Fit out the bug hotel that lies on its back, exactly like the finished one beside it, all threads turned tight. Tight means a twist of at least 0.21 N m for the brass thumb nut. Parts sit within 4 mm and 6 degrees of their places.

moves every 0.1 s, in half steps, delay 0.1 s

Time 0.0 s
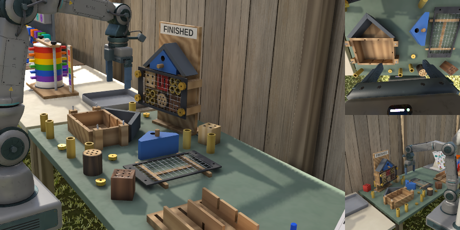C517 R455589615500600500559500420110e394521552

hold
R503494497
R505484493
R514478477500508500500
R528476453500518500460
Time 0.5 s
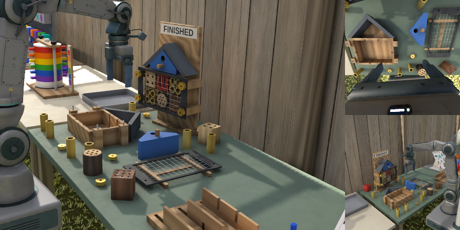C517 R456587614500600500559500419110e394521552

R544480433500526500460
R555488418500532500460
R558494409500536500460
R559498407500536500460
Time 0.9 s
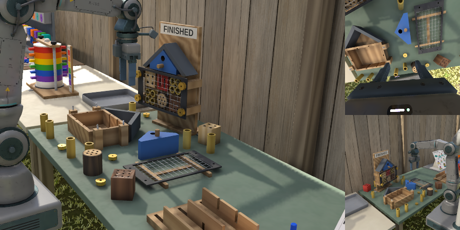C517 R466584599500600500541500409055e394521549

R559500407500536500486
R560504408499536499500
R560506408499536499500
R560506408500534500500
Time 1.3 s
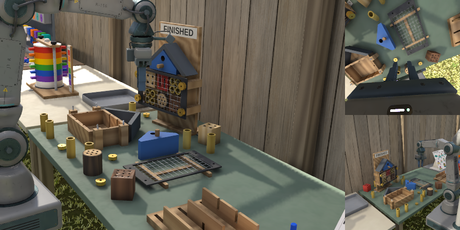C517 R478584579500600500515500401026e396521548

R560506408500534500500
R560508408499534499500
R560510408499534499500
R560512408500534500500
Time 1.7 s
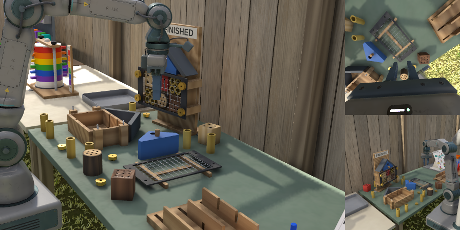C517 R491586559500600500490500401026e403523548

R558512409500534500500
R558514409499534499500
R558514409499534499500
R558516409500534500500
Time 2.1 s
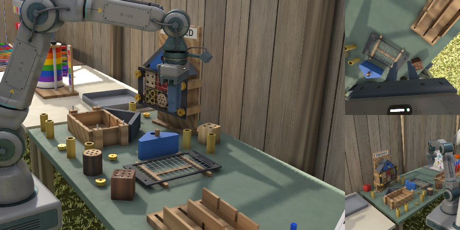C517 R504588539500600500465500406026e415526547

R558520409500534500500
R558522409499534499500
R557526411499534499500
R555530412499534499500
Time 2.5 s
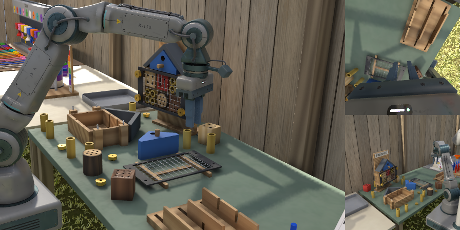C517 R517593520500600500442500419026e430533544

R557536414500534500500
R554542416500532500500
R551556422499530499500
R545568430499528499500
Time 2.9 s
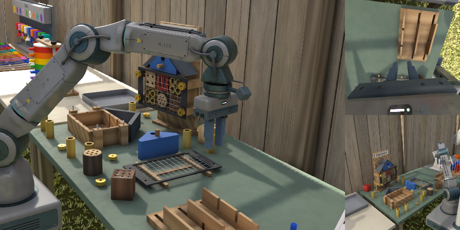C517 R528601501500600500424500435026e446544536

R537576445500522500500
R526582460500516500500
R517576477499508499500
R508566488
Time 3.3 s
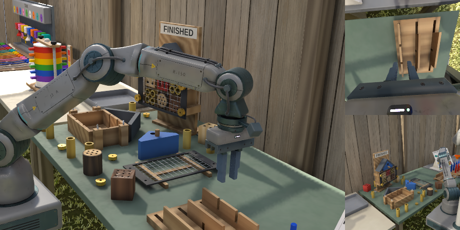C517 R535618491499600500415500448026e456555529

R503548494
R500530500
R499514501
hold
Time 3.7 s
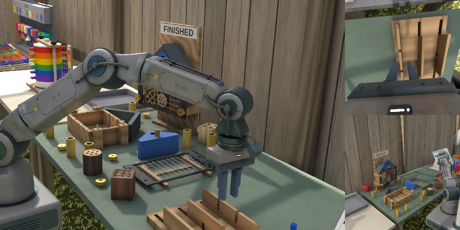C517 R536627490500600500415500448026e458558529

R500500500
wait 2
R500500500
R503504503
R505510506
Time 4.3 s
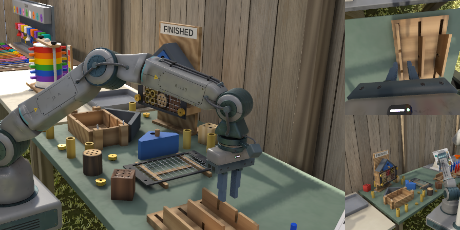C517 R536627490500600500415500448026e458558529

R505522506
R504532504
R501536501
R500532500
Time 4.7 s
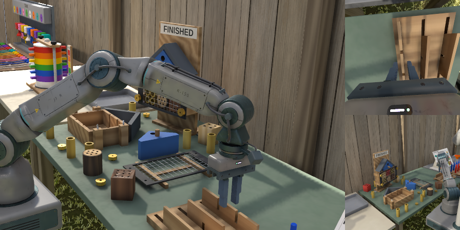C517 R537633491500600500415500448026e460560530

R500522500
R500512500
R500506500
R500504500
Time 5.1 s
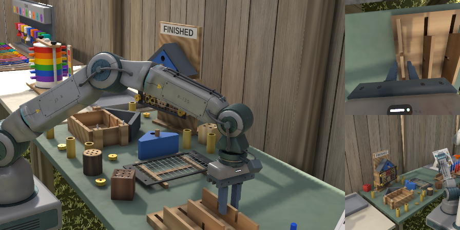C517 R537637491500600500415500448026e460561530

hold
hold
R500500500500502500474
hold
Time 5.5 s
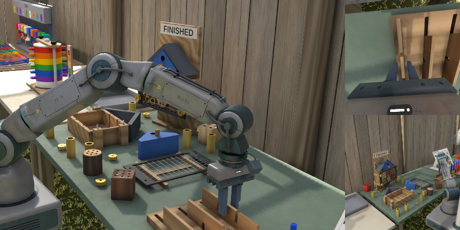C517 R537637491500600500415500448026e461561530

R500498500500500500500
hold
hold
R500500500
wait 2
R500488500
R499474501
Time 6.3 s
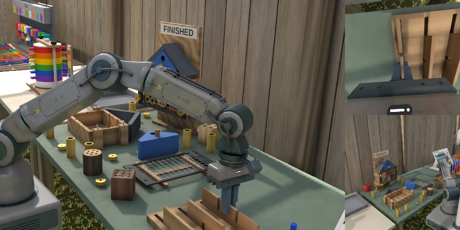C517 R537637491500600500414500448007e461561530

R499458501
R495448507
R483448523
R469456547
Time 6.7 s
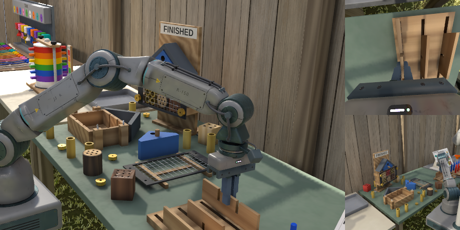C517 R537630491500600500415500448007e459559530

R454464568
R444472581
R437476589
R439480590
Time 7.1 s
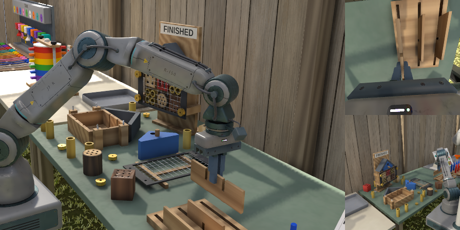C517 R528622504500600500415500448007e449546539

R439482590
R439484590
R439484590
R439486590
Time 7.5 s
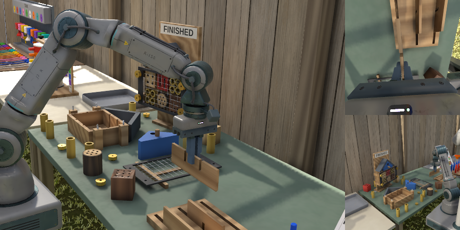C517 R515618524500600500415500448007e434535548

R439486590
R439486590
R439488590
R439488590
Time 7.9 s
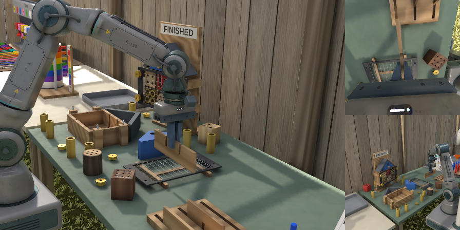C517 R501615543500600499415500448007e419528552

R437488592503500500500
R437488592
R439488590
R440490592
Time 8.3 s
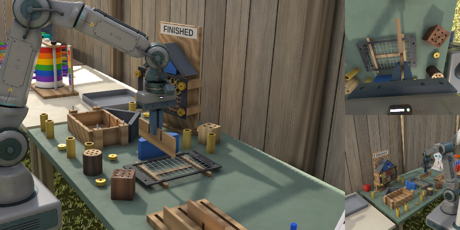C517 R488613563500600500415500448007e406524552

R439490590
R439490590
R437490592
R439490593
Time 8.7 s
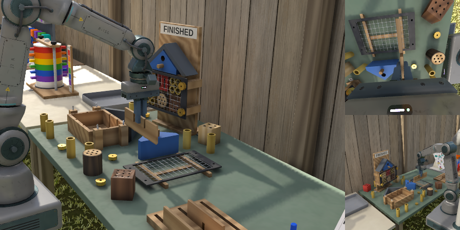C517 R475610582500600500415500448007e398522551

R437492592
R439492590
R439492590
R439494590
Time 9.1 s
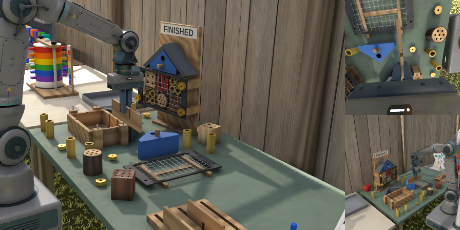C517 R461609602500600500415500448007e395522552

R437496592
R437496592
R439498593
R439500590
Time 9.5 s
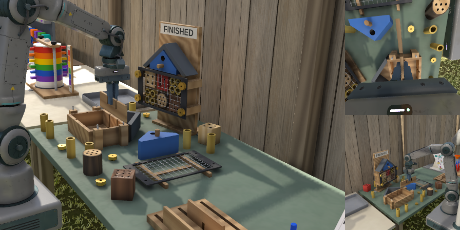C517 R448607622500600500415500448007e395522557

R440504586
R445510579
R457516566
R469524549
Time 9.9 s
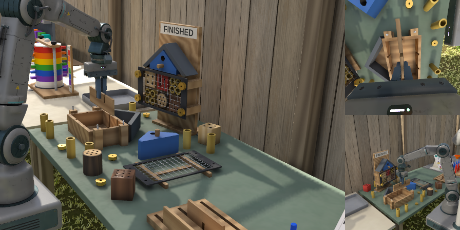C517 R435608640500600499415500448007e396524566

R482536527
R492542510
R499536501
R500524500
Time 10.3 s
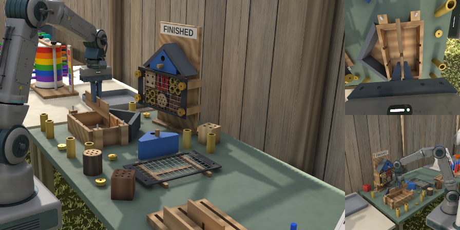C517 R431616647500600500415500448007e397526572

hold
hold
R500500497
hold
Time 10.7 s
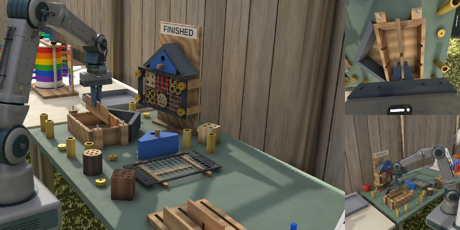C517 R431619647500600500415500448007e397527573

hold
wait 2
R501502499
R501506499
R501508499
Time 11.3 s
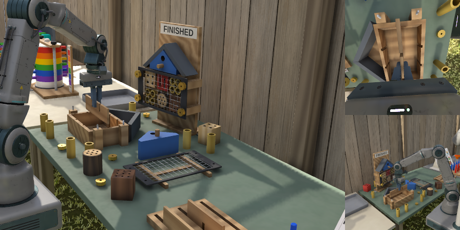C517 R431619647500600500415500448007e397527573

R501508499
R501508499
R500508500
R500508500
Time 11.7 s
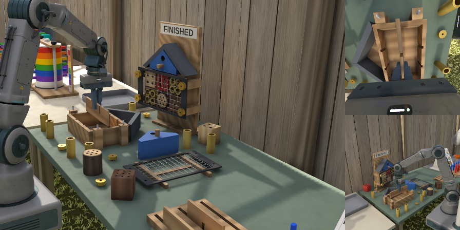C517 R431621647500600500415500448007e397527574

R500508500
R500508500
R500508500
R499508499
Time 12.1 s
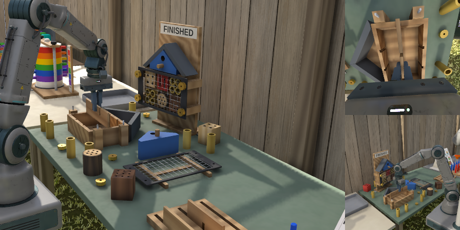C517 R431623647500600500415500448007e398527574

R499508499
R500504500
hold
hold
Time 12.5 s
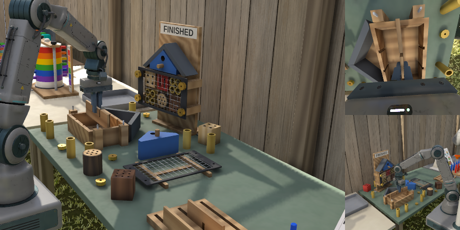C517 R431624647500600500415500448007e398527575

hold
R500504500
R500510500
R500522500
R500532500
R500536500
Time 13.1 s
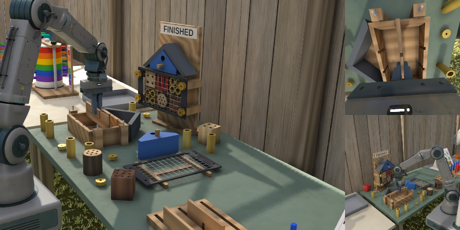C517 R431627647500600500415500448007e398528576

R499536499
R500530500
R500524500
R501516499
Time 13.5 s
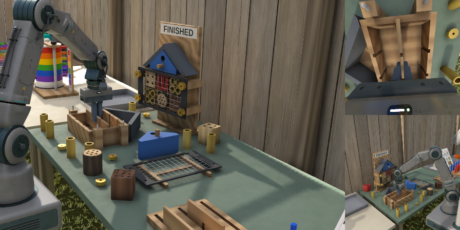C517 R431634647500600500415500448007e400529579

R501510499
R500504500
hold
hold
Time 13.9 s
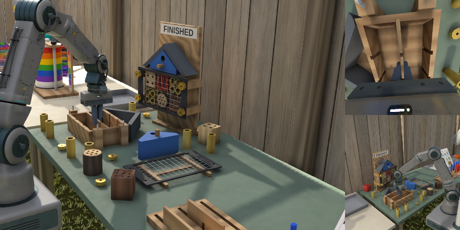C517 R431637647500600500415500448007e400530580

hold
R500500500500500500511
hold
hold
hold
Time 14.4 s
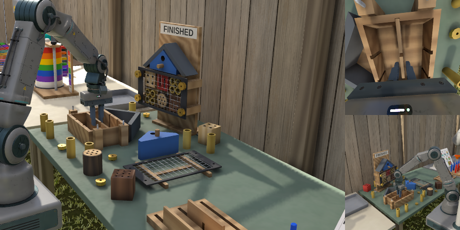C517 R431637647500600500415500448018e400530580

R500494500
R500482500
R500462500
R500440497
R502432496
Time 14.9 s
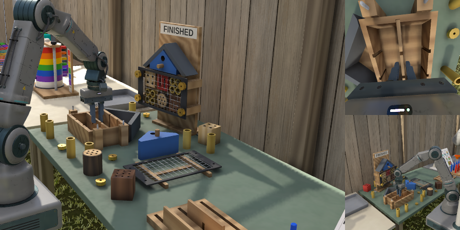C517 R431633647500600500415500448018e399529578

R503436494
R512450478
R525464453
R539478430500500500508
